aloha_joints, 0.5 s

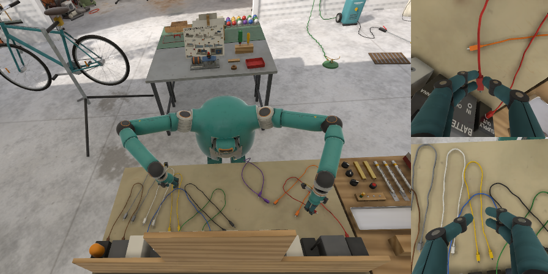R joints 114 92 -94 116 117 -87 -46, 372 -308 993, -22 6 -97, 1 100 6, 22, tips 0 -20 146, 12 18 147, -12 19 147. L joints 99 89 -84 96 100 -77 -24, 508 405 962, 10 0 -100, -61 79 -6, 6, tips 0 13 145, 12 -10 146, -12 -10 147. Torso joints 449. Base. Camera 977 -1 2038, -67 -9 -74, -2 99 -10
[1.736, 1.557, -1.474, 1.667, 1.743, -1.347, -0.423, 0.05, 0.000, 0.013, 0.145, 0.012, -0.010, 0.146, -0.012, -0.010, 0.147, 1.992, 1.603, -1.643, 2.019, 2.036, -1.526, -0.797, 0.17, 0.000, -0.020, 0.146, 0.012, 0.018, 0.147, -0.012, 0.019, 0.147, 0.449, 0.000, 0.000, 0.000]

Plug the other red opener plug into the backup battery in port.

[1.645, 1.471, -1.460, 1.251, 1.818, -1.334, -1.037, 0.00, 0.000, -0.005, 0.136, 0.012, 0.004, 0.140, -0.012, 0.005, 0.140, 1.990, 1.602, -1.644, 2.018, 2.035, -1.525, -0.799, 0.17, 0.000, -0.020, 0.146, 0.012, 0.018, 0.147, -0.012, 0.019, 0.146, 0.449, 0.000, 0.000, 0.000]
